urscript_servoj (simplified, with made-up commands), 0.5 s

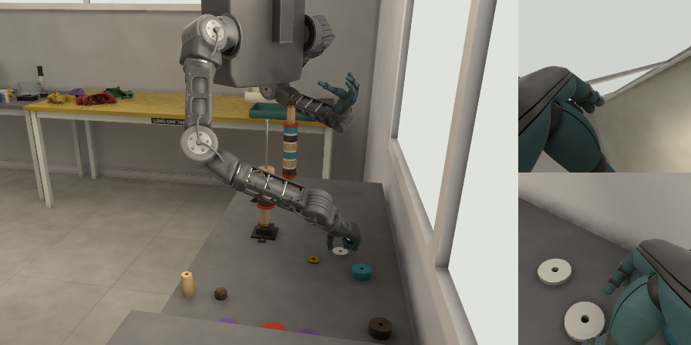R joints 22 27 -59 76 74 -38 -24, 414 -34 35, -30 25 -92, 64 77 0, 38, tips 15 10 124, 15 83 126, 7 44 74, -10 40 66. L joints -53 5 6 134 148 -71 -20, 205 151 492, -18 -76 63, -96 -2 -29, 96, tips 15 12 123, 21 -106 124, 4 -106 125, -13 -107 122. Torso joints 497. Base. Camera 1085 -1022 695, -68 65 -34, 69 73 1
right: servoj([0.3918, 0.4798, -1.0352, 1.3337, 1.2957, -0.6679, -0.4160])
right: rq_move(154)
right: set_thumb([0.015, 0.010, 0.124])
right: set_index([0.015, 0.083, 0.126])
right: set_middle([0.007, 0.044, 0.074])
right: set_ring([-0.010, 0.040, 0.066])
left: servoj([-0.9235, 0.0858, 0.0983, 2.3396, 2.5892, -1.2467, -0.3565])
left: rq_move(0)
left: set_thumb([0.015, 0.012, 0.123])
left: set_index([0.021, -0.106, 0.124])
left: set_middle([0.004, -0.106, 0.125])
left: set_ring([-0.013, -0.107, 0.122])
set_torso([0.497])
set_base([0.000, 0.000, 0.0000])

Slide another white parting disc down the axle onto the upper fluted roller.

right: servoj([0.3789, 0.4643, -1.0432, 1.3205, 1.2826, -0.6490, -0.4167])
right: rq_move(155)
right: set_thumb([0.015, 0.010, 0.125])
set_base([0.000, 0.000, -0.0001])
